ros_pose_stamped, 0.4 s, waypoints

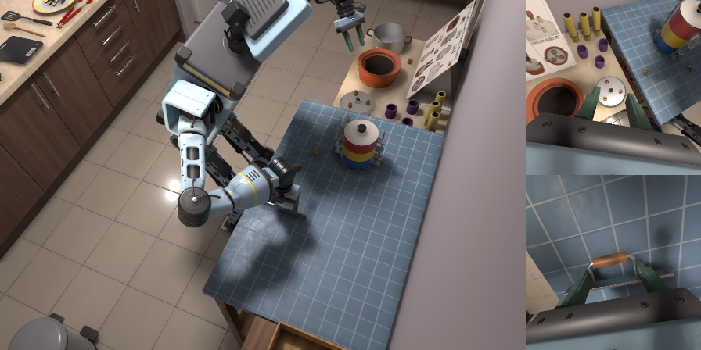R 396 -297 19, 0 0 -100, 100 0 0, 77. L 429 397 203, 50 -35 -79, -58 -81 0, 46. Base. Camera 764 -1016 1376, -30 49 -82, 91 41 -9
right_pose: {position: {x: 0.3963, y: -0.2966, z: 0.0189}, orientation: {x: 0.708, y: 0.707, z: 0.000, w: 0.001}}
right_gripper: {position: 0.0766}
left_pose: {position: {x: 0.4293, y: 0.3968, z: 0.2029}, orientation: {x: 0.902, y: -0.288, z: 0.307, w: 0.099}}
left_gripper: {position: 0.0455}
base: {forward: 0.0000, left: 0.0000, turn_left: 0.000}

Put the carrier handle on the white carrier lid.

right_pose: {position: {x: 0.4033, y: -0.2736, z: 0.0973}, orientation: {x: 0.706, y: 0.705, z: 0.051, w: -0.049}}
right_gripper: {position: 0.0666}
left_pose: {position: {x: 0.4291, y: 0.3969, z: 0.2029}, orientation: {x: 0.902, y: -0.288, z: 0.307, w: 0.099}}
base: {forward: 0.0001, left: 0.0000, turn_left: 0.000}
